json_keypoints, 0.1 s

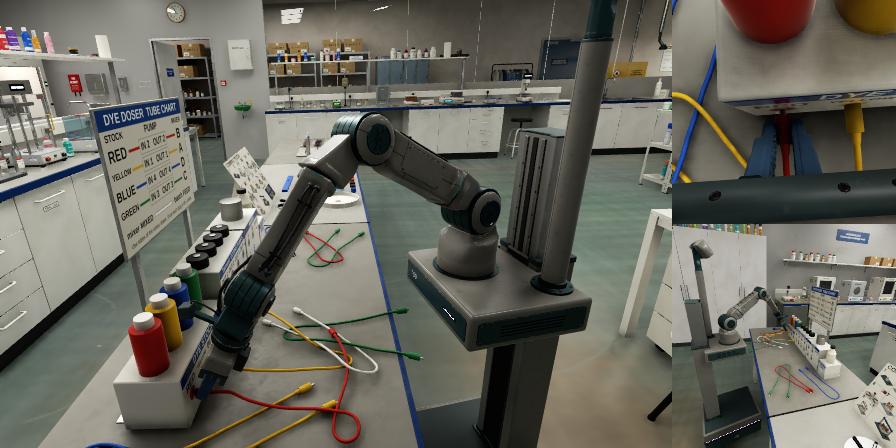R 707 208 58, 46 -10 -88, -21 -98 0, 14. Base. Camera 582 834 599, -20 -91 -35, -97 22 -3
{"arm": {"points": [651.5, 220.1, 163.7, 710.2, 224.9, 57.8, 703.2, 191.9, 57.8]}, "base": [0.0, 0.0, 0.000]}

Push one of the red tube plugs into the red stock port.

{"arm": {"points": [663.4, 217.5, 164.2, 721.5, 215.9, 58.7, 717.3, 196.3, 58.6]}, "base": [-0.1, 0.0, 0.000]}
